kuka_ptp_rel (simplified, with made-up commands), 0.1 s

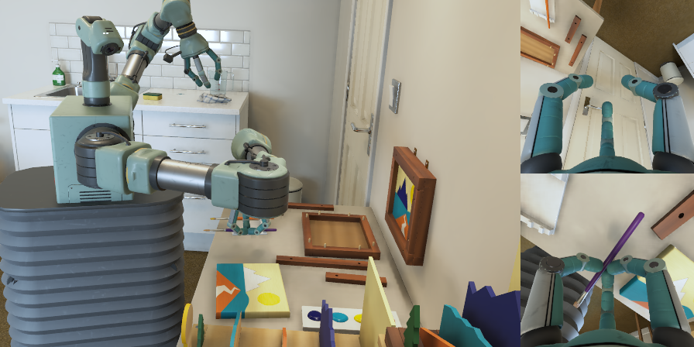R joints 90 41 -89 129 122 -102 -144, 381 -131 58, 1 10 -99, -10 -99 -10, 4, tips 0 -15 132, 7 4 131, -6 4 132. L joints 152 55 -95 121 -109 134 156, 332 278 393, 40 9 -91, -70 67 -24, 47, tips 0 32 147, 27 -16 146, -27 -16 146. Torso joints 266. Base. Camera 131 -1235 593, 23 92 -31, 97 -23 4

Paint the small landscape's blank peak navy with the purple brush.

R: GRIP(0.0)
L: GRIP(47.2)
SET_base({forward -7.6, left -24.6, turn_left -0.06})
